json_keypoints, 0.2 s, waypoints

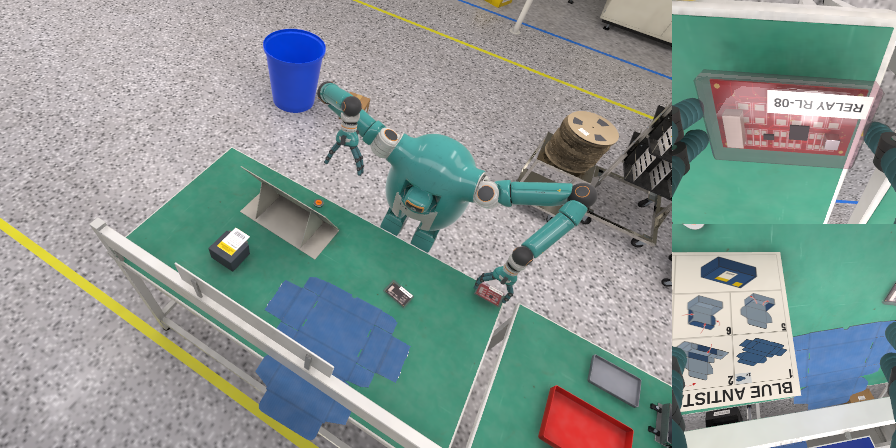R 298 -301 348, 32 17 -93, -6 99 16, 126, tips 0 -76 146, 12 74 146, -12 74 147. L 285 441 55, 21 -3 -98, 1 100 -3, 106, tips 0 63 146, 12 -60 147, -12 -60 147. Base. Camera 1303 137 1464, -54 -23 -81, -51 85 10
{"right": {"points": [258.9, -321.9, 459.7, 302.3, -373.2, 336.4, 293.2, -229.3, 359.8], "thumb": [0.0, -75.8, 145.9], "index": [11.5, 74.0, 146.2], "middle": [-11.5, 74.4, 146.8]}, "left": {"points": [259.8, 444.8, 172.3, 285.1, 503.5, 52.9, 284.1, 378.0, 57.0], "thumb": [0.0, 62.7, 146.1], "index": [11.5, -59.9, 147.2], "middle": [-11.5, -59.9, 147.2]}, "base": [0.0, 0.0, 0.000]}

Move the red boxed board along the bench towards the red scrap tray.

{"right": {"points": [257.5, -322.9, 459.0, 302.7, -374.1, 336.2, 293.2, -230.2, 359.7], "thumb": [0.0, -75.7, 146.0], "index": [11.5, 74.0, 146.3], "middle": [-11.5, 73.7, 147.0]}, "left": {"points": [260.4, 442.7, 146.7, 285.5, 494.6, 27.8, 285.1, 383.9, 31.0], "thumb": [0.0, 54.0, 147.4], "index": [11.5, -53.2, 148.1], "middle": [-11.5, -53.2, 148.1]}, "base": [-0.1, -0.3, 0.000]}
